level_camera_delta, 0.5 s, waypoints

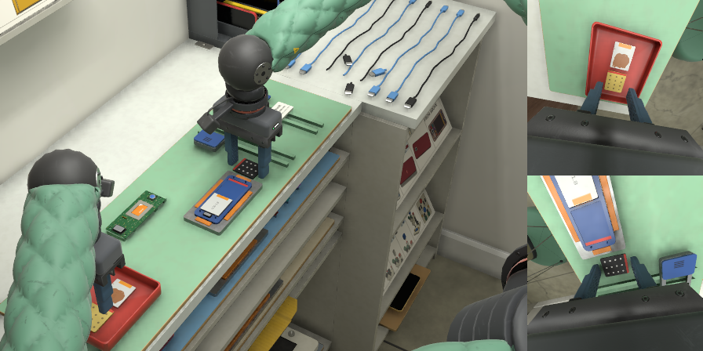R -26 879 1044, 0 100 0, -84 0 55, 54. L -241 841 711, 0 100 0, 86 0 -50, 43. Camera 901, 0 66 75, 100 0 0

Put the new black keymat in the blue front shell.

R501500500500500500481 L500500500
